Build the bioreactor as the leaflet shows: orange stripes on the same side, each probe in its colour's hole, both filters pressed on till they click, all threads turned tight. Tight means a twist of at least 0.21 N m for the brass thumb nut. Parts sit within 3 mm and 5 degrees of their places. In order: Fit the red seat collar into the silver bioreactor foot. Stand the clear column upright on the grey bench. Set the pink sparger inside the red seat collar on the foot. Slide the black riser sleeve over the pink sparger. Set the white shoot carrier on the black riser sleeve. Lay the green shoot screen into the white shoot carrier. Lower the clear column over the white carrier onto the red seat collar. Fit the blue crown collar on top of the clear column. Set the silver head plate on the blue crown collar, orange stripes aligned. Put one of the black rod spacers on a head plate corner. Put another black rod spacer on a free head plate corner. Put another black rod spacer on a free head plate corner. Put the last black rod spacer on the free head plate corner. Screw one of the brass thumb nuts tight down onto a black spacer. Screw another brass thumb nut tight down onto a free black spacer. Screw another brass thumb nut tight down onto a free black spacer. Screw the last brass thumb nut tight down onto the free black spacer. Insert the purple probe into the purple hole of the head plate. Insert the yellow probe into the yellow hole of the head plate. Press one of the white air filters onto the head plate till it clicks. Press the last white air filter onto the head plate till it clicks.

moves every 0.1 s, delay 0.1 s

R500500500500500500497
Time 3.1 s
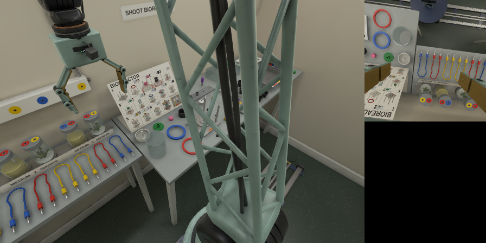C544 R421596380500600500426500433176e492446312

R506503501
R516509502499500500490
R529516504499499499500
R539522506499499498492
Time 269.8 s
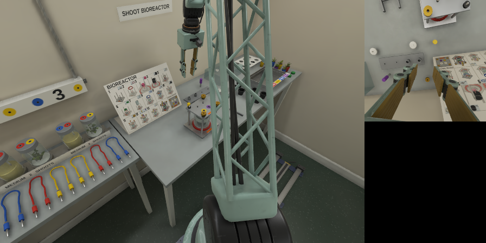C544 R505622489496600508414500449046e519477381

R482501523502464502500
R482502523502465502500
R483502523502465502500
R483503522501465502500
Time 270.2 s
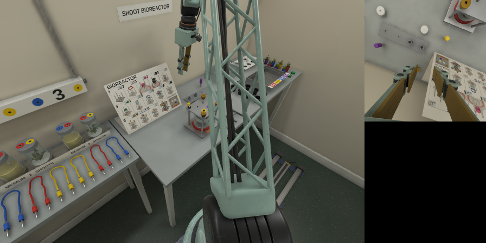C544 R497622499490599505453500412046e517485390

R482504523501465502500
R482506523501465502500
R483507522501464502500
R483510523501464502500
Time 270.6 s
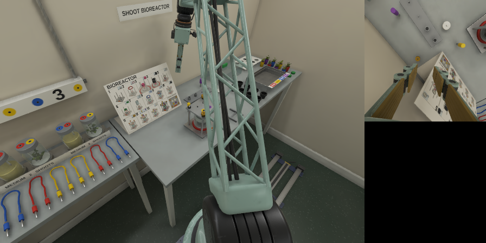C544 R490623509487599499504499400046e514497400

R485515521500469502500
R489522515500477502500
R493532510501485502500
R497543504501493501500
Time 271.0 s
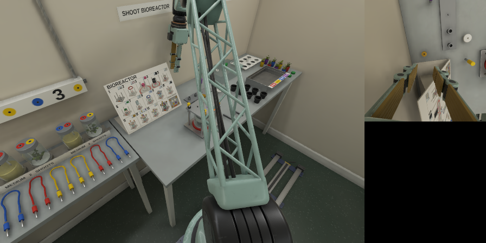C544 R484629517487599491548499412046e510513412

R499551501
R501555499
R501553500
R500549500
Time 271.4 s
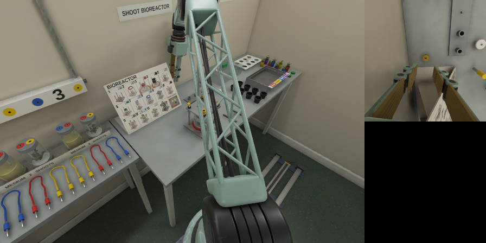C544 R483649518487599490554499416046e509522418

R500538500
R500526500
R500515500
R500507499
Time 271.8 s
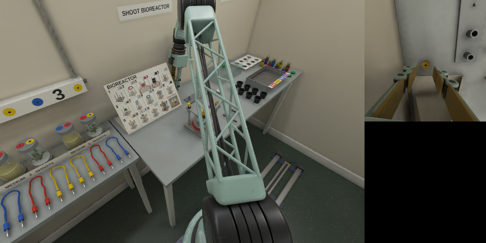C544 R483666518487599491554499416046e509530421

hold
hold
hold
R500508500
